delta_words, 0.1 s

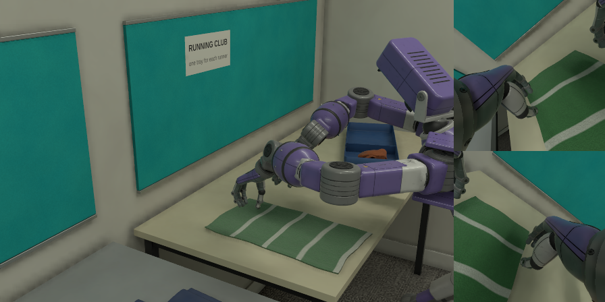R 187 706 1627, 0 100 0, -80 0 60, 35, tips 15 22 124, 21 71 126, 4 72 125, -12 72 122. L 67 706 1465, 0 100 0, 80 0 -59, 34, tips 15 -23 124, 21 -71 126, 4 -71 126, -12 -72 122. Base. Camera 823, -1 34 94, 100 2 0

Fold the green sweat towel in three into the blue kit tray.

R left 4 down 57 near 6 tipaway 0 open 1t500500500i500500500m500500500r500500500 L left 3 down 57 near 6 tipaway 0 open 1t500500500i500500500m500500500r500500500 B500500500
